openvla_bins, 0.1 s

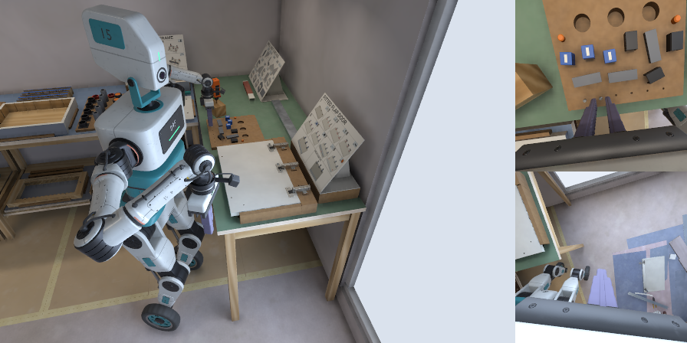R -145 170 964, -1 77 64, -19 62 -76, 0. L -275 -285 1899, -1 77 64, 21 63 -75, 21. Base. Camera 1028, 1 -77 -64

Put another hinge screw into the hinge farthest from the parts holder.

128 128 128 128 128 128 0 128 130 130 128 128 128 42 128 128 128
